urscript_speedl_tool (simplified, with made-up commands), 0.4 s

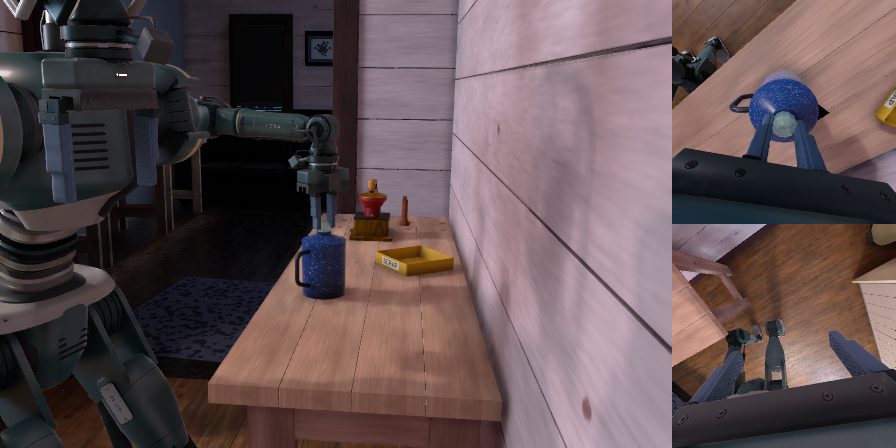R -232 97 657, 0 100 0, -37 0 -93, 110. L -24 296 1411, 2 100 -1, 81 -1 58, 27. Base. Camera 460, 0 21 98, 100 -1 0

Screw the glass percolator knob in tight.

right: speedl(in_tool([0.000, 0.000, 0.000, 0.00, 0.00, 0.00]), a=5)
right: rq_move(0)
left: speedl(in_tool([-0.005, -0.001, -0.030, 0.00, 0.00, 0.01]), a=5)
left: rq_move(155)
set_base([0.000, 0.000, 0.000])
